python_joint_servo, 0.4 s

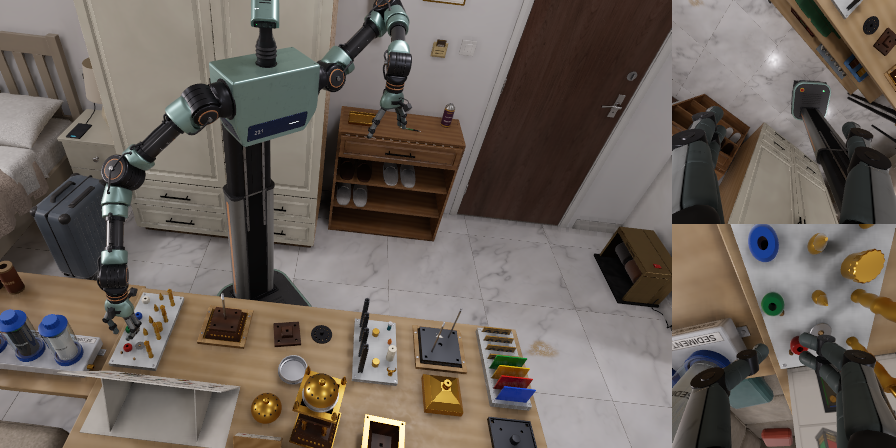R joints -22 52 63 59 -44 -63, 261 -664 72, 12 -15 -98, 76 65 0, 33, tips 0 -26 146, 12 24 147, -12 24 147. L joints 14 125 137 -55 75 -52, 314 326 581, 0 0 -100, 0 -100 0, 126, tips 0 75 145, 12 -74 147, -12 -74 147. Torso joints 942. Base. Camera 1280 -697 1377, -56 49 -67, 59 80 9
right.servo_j([-0.386, 0.916, 1.092, 1.038, -0.760, -1.099])
right.gripper.move(0.033)
right.move_thumb(0.000, -0.026, 0.146)
right.move_index(0.012, 0.024, 0.147)
right.move_middle(-0.012, 0.024, 0.147)
left.servo_j([0.240, 2.186, 2.399, -0.961, 1.317, -0.900])
left.gripper.move(0.126)
left.move_thumb(0.000, 0.075, 0.145)
left.move_index(0.012, -0.074, 0.147)
left.move_middle(-0.012, -0.074, 0.147)
torso.move(0.942)
base.move(0.000, 0.000, 0.000)

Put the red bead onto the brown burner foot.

right.servo_j([-0.365, 0.919, 1.125, 0.948, -0.827, -0.762])
right.gripper.move(0.034)
right.move_index(0.012, 0.025, 0.147)
right.move_middle(-0.012, 0.025, 0.147)
